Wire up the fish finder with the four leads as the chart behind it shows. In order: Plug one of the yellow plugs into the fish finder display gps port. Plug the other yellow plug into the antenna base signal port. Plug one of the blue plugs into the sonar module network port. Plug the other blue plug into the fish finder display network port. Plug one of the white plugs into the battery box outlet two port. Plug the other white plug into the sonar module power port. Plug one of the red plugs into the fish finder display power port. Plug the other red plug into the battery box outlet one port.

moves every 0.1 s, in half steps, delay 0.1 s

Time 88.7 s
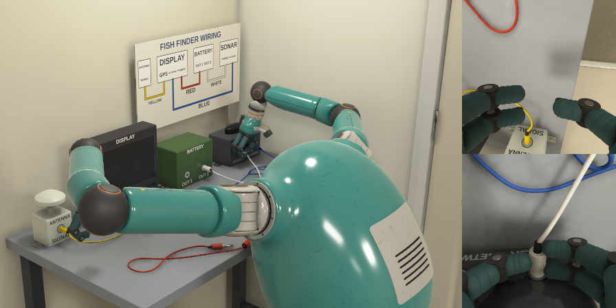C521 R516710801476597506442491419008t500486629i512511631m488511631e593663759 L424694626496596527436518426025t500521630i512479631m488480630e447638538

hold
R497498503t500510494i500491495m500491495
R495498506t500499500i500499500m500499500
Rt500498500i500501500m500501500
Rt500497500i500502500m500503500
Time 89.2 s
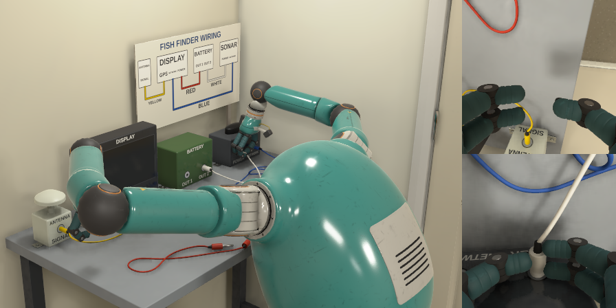C521 R516710801476597506442490419009t500485629i512511631m488511631e592663759 L424694626496596527435518426025t500521630i512479631m488480630e447638538

R497498503t500496500i500503500m500504500
R503494500t500493500i500508499m500509499
R510482493i500509498m500511499
R518468484i500507499m500509499
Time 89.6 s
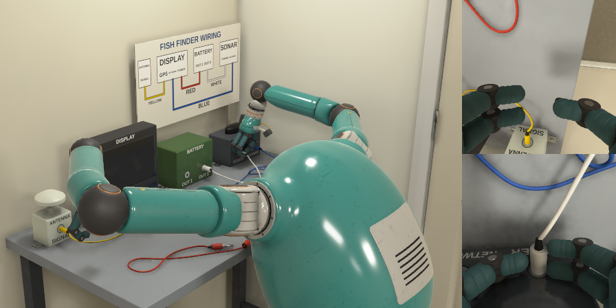C521 R516710802476597506442491419018t500480629i512516632m488516631e593663759 L424694626496596527435518426025t500521630i512479631m488480630e447638538

R526462478t500499500i500503500m500503500
R530464476m500499500
R521478484i500499500
hold
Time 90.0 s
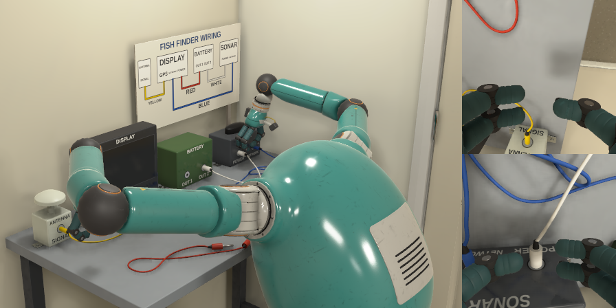C521 R521702798476597506442491419029t500477629i512522631m488523630e599658758 L424694626496596527435518426025t500521630i512479631m488480630e447638538

R500500500
hold
R501500499
R512498490
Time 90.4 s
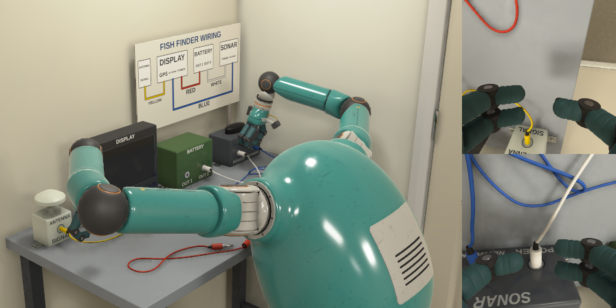C521 R521701797476597506442490419028t500477629i512522630m488522630e600657758 L424694626496596527435518426025t500521630i512479631m488480630e447638538

R525496479
R539494470
R547492464
R551492460
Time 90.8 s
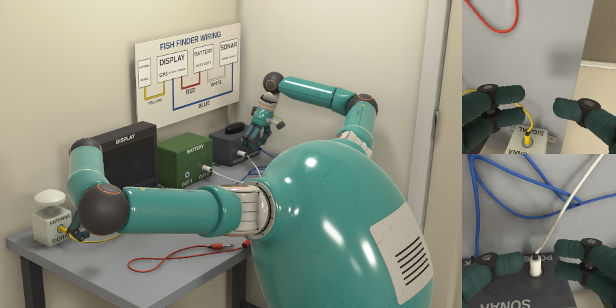C521 R526700793476597506442491419028t500477629i512522630m488522630e606653756 L424694626496596527435518426025t500521630i512479631m488480630e447638538

R548492460
R541492465
R532494475
R518498487
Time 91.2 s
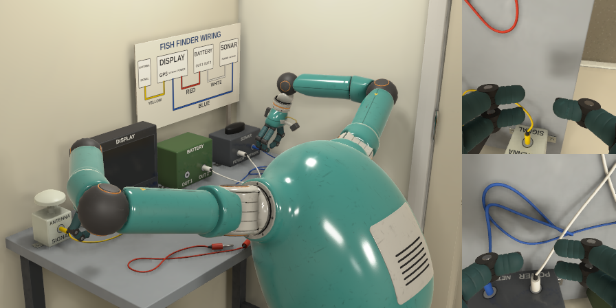C521 R537699785476597506442491419028t500477629i512522630m488522630e618639748 L424694626496596527435518426025t500521630i512479631m488480630e447638538

hold
hold
hold
B498500500
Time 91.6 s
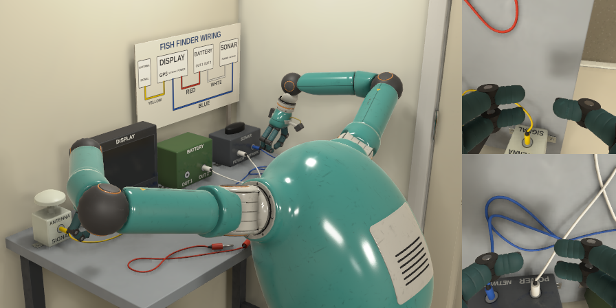C521 R539698783476597506442490419028t500477629i512522630m488522630e619635745 L424694626496596527435518426025t500521630i512479631m488480630e447638538

B490500500
B476499499
B464498499
B460498499
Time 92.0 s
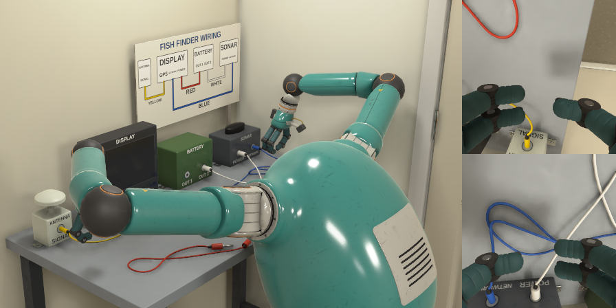C521 R542699781476597506442490419028t500477629i512522630m488522630e623635742 L426695624497596527435518426025t500521630i512479631m488480630e451638535

B469499500
B486500500
hold
hold
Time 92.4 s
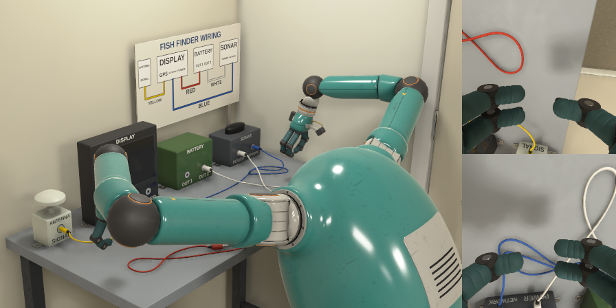C521 R554698772475597506442490419028t500477629i512522630m488522630e634635734 L439693615496596527435518426025t500521630i512479631m488480630e461638527

hold
hold
hold
hold
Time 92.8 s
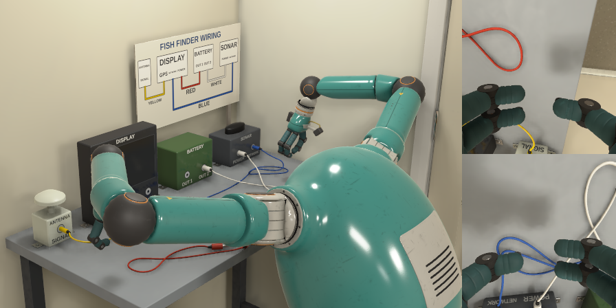C521 R553698773476597506442490419028t500477629i512522630m488522630e633635735 L437694616496596527435518426025t500521630i512479631m488480630e460638528

L520502511t500501500i500499500m500499500
L543504521500502500500
L563506532500508500500
L576508538500516500500m500499500
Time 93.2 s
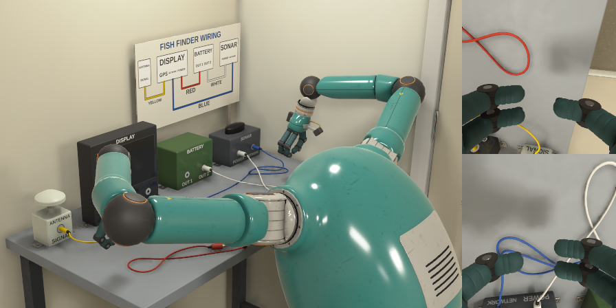C521 R553698773476597506442490419028t500477629i512522630m488522630e633635735 L442694618496596527435518426026t500522630i512479631m488479630e460638529

L585510544500528500500
L594512546501536499500
L595512548501540499500
L595512548501542499500
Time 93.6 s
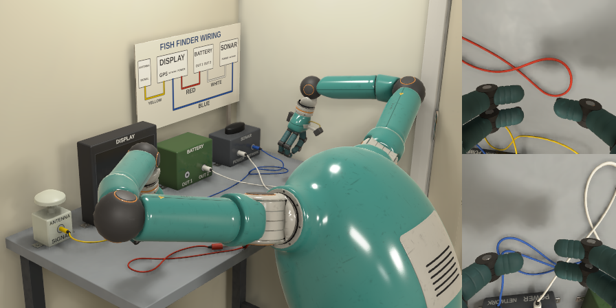C521 R553698773476597506442491419028t500477629i512522630m488522630e633635735 L460697627501596527422518440027t500522630i512479631m488479631e454640536

L594514546500544500500e460512581
L594516546500546500500e462512590
L595516548500548497500
L595518548500548497500
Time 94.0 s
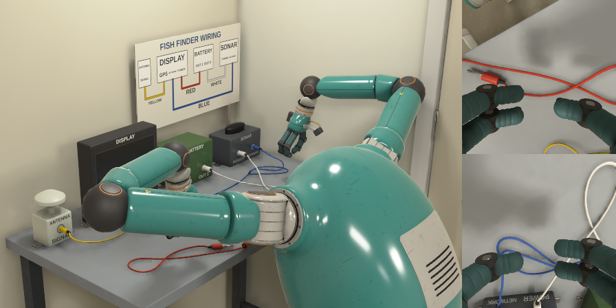C521 R553698773476597506442491419028t500477629i512522630m488522630e633635735 L481699637510596525407517469027t500522630i512479631m488478631e445643554

L594518546501550499500
L592522545501552499500
L586524542501554499500e501522616
L578526537501552499500
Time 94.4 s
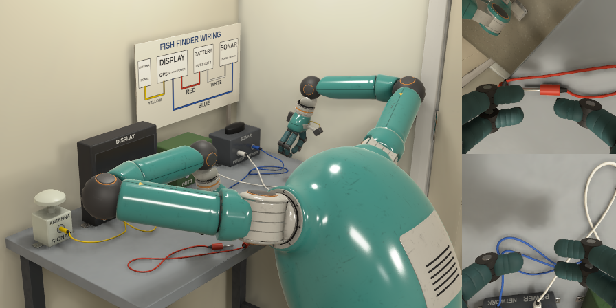C521 R553698773476597506442491419028t500477629i512522630m488522630e633635735 L502704647519596520402518506027t500522630i512479631m488478631e440650580

L555526526500544500500
L535524516500534500500
L514514508501520499500
hold
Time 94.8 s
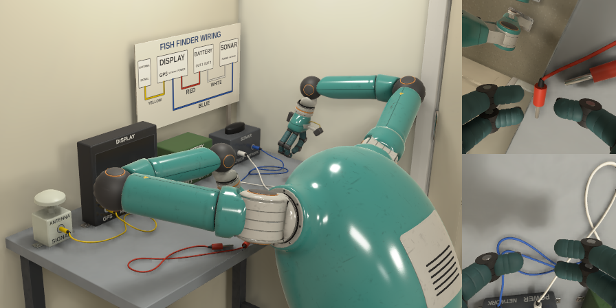C521 R553698773476597506442490419028t500477629i512522630m488522630e633635735 L515709653524596512409518538027t500522630i512479631m488478631e442654598

hold
hold
L504512507501502501500
L508526512501506501500
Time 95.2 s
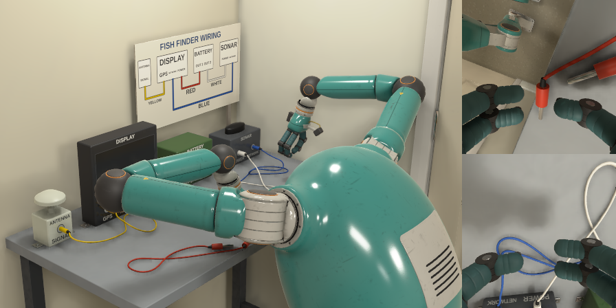C521 R553698773476597506442490419028t500477629i512522630m488522630e633635735 L515710653525596512411519541027t500522630i512479631m488478631e442655598

L508534512
L506534508500502500500
L502528504
L500520500
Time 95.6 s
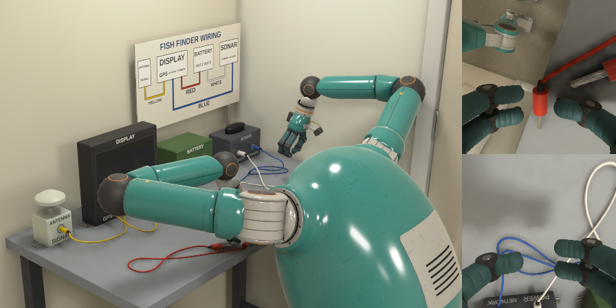C521 R553698773476597506442490419028t500477629i512522630m488522630e633635735 L517716655525596511412518544027t500522630i512479631m488478631e443660602

L500510500
L501508499t500502502
hold
Lt500503503
Lt500498503i500505500m500504500
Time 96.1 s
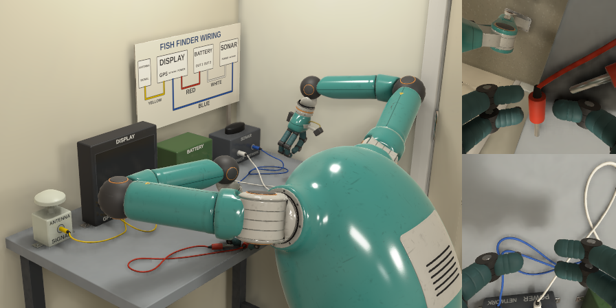C521 R553698773476597506442490419028t500477629i512522630m488522630e633635735 L517718656525596512412517544025t500521627i512479631m488478631e443661602

L501506499t500497502m500505500
L501504499i500505500m500505500
Lt500498502i500505500m500505500
L503504497499500499500t500498501i500505500m500505500
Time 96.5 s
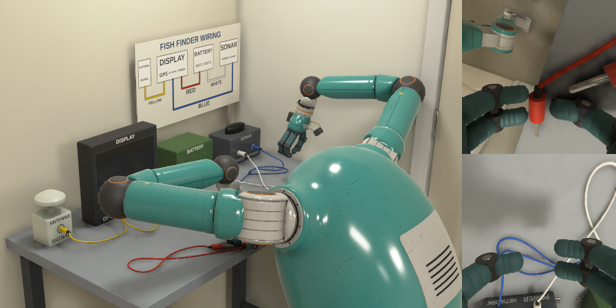C521 R553698773476597506442490419028t500477629i512522630m488522630e633635735 L517718656525596512412517544018t500518628i512483631m488483631e443661602

Lt500498501i500505500m500505500
Lt500498501i500506500m500505500
Lt500502501i500501499m500501500
Lt500499500i500502498m500502499
Lt500496498i500504497m500504497
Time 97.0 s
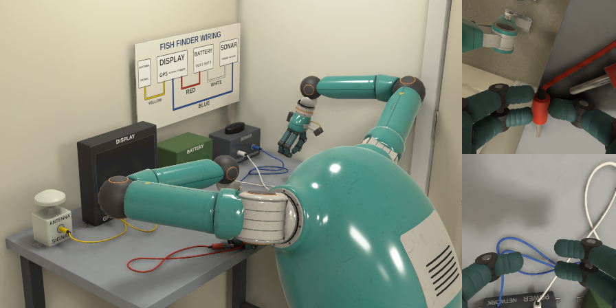C521 R553698773476597506442490419028t500477629i512522630m488522630e633635735 L517718655525596512412517544012t500517628i512488631m488487631e443661602

L499504499t500494498i500506497m500505497
hold
Lt500494498i500506497m500506498
L501496499t500494498i500507497
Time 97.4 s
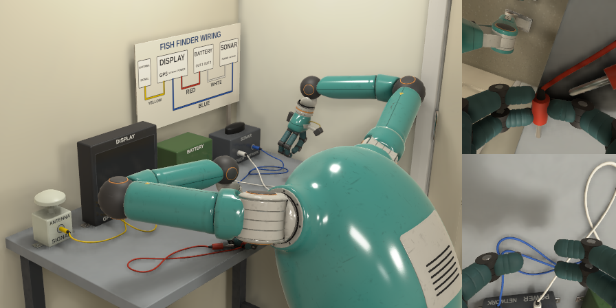C521 R553698773476597506442490419028t500477629i512522630m488522630e633635735 L517718655525596512412518544010t500515628i512488630m488488630e443661602

L501486499
L500478500t500495498i500505498m500505498
L500472500t500496498i500504498m500503498
L500468500
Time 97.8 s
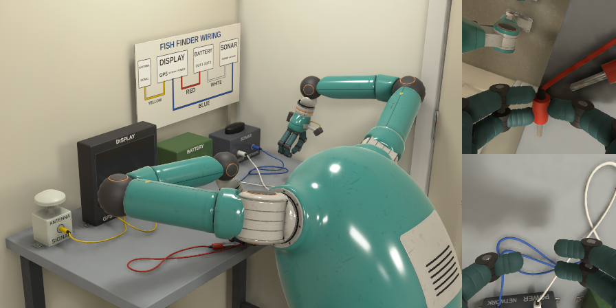C521 R553698773476597506442490419028t500477629i512522630m488522630e633635735 L517715655525596511412518544010t500516628i512489631m488489630e443659602

L500468500
L499480501
hold
hold
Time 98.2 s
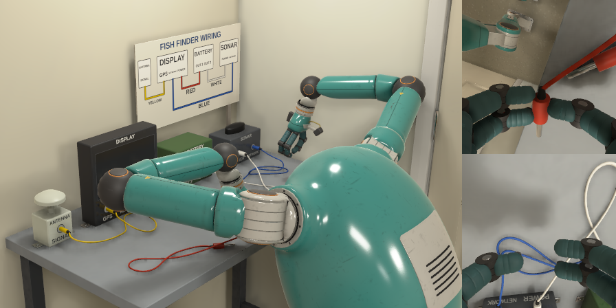C521 R553698773476597506442490419028t500477629i512522630m488522630e633635735 L517710655525596511412518544010t500516628i512488631m488489630e443656602

hold
L485494513500498500500t500492496i500507497m500507497e500490497
L467488532500492500500t500487492i500511494m500510494e498484493
L449488548500474503500m500511494e500490497
L437494559500456503500t500486492i500512494m500512494e501492499
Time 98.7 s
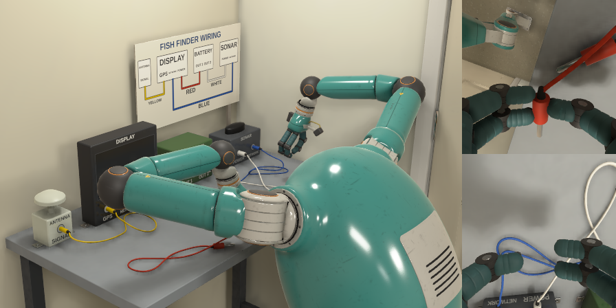C521 R553698773476597506442490419028t500477629i512522630m488522630e633635735 L513708659525596512411518541009t500515628i512489631m488489630e443654601

L429496568500442503500
L423494573500436506500
L423500573500434506500t500485490i500513493m500513492
L423500573500434506500t500483489i500514492m500514491
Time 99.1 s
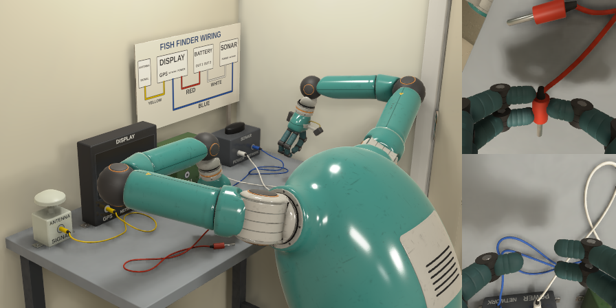C521 R553698773476597506442491419028t500477629i512522630m488522630e633635735 L498707673516597520401516503009t500515629i512489631m488489631e444653602

L422500575499434507500t500482487i500516491m500516490e514488535
L422500575499436507500t500481486i500516490e517490540
L422502575499436504500e521492547
L422504572499440504500
